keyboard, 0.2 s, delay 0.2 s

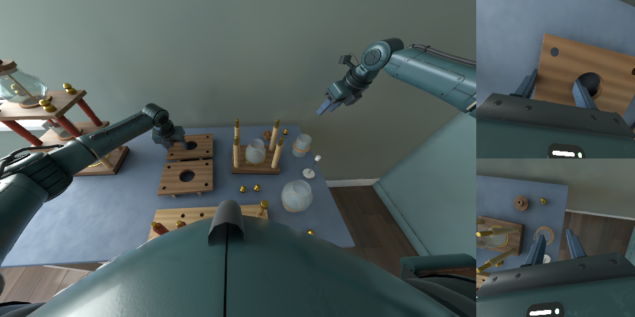R 319 328 506, -14 94 32, 92 0 39, 40. L -271 504 488, -3 97 26, 99 0 11, 65. Base. Head -3 50. Camera 532, 0 77 64, 100 0 0

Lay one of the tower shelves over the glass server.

L> d2 r32 x6
